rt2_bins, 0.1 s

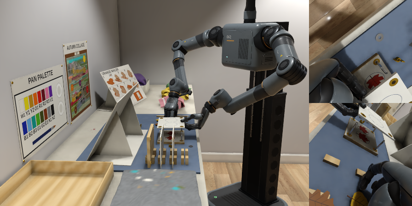R 437 -170 15, 0 -1 -100, 78 62 0, 28, tips 17 16 108, 27 76 109, 6 44 75, -13 40 67. L 521 74 90, 86 -50 -8, 5 -8 100, 0, tips 17 -39 124, 24 -53 125, 6 -53 125, -13 -53 121. Base. Camera 1277 1236 557, -44 -86 -26, -89 46 -2

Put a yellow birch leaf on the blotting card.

0 128 128 128 128 128 128 182 128 128 128 128 128 128 128 128 128 128 128 128 128 128 126 129 130 127 255 128 128 128 128 128 128 128 128 128 128 128 128 128 128 128
